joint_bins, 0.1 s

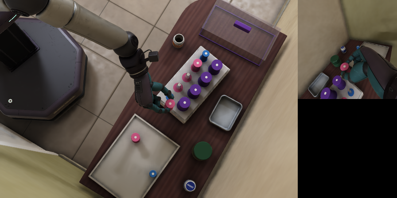R joints -30 55 6 89 73 -44 20, 671 276 182, 65 41 -64, 53 -85 0, 14, tips 16 26 124, 15 65 125, 6 45 63, -10 42 56, -22 42 51. Torso joints 788. Base. Camera 785 86 1463, -13 12 -98, 67 75 0

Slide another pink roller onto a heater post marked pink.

124 130 130 125 125 129 126 0 128 128 128 128 128 128 128 128 128 128 128 128 128 128 128 128 128 128 128
